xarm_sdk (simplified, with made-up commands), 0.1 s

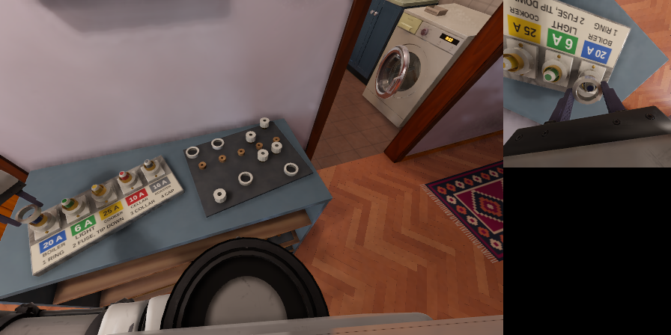R 508 591 910, -1 -1 -100, -89 45 0, 50. Base. Camera 243 -5 1419, 60 -4 -80, -6 -100 0
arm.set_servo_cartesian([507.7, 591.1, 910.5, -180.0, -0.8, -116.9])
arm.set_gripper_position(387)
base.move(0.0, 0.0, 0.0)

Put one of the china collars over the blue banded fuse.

arm.set_servo_cartesian([507.2, 598.6, 895.1, -180.2, -0.5, -116.9])
arm.set_gripper_position(325)
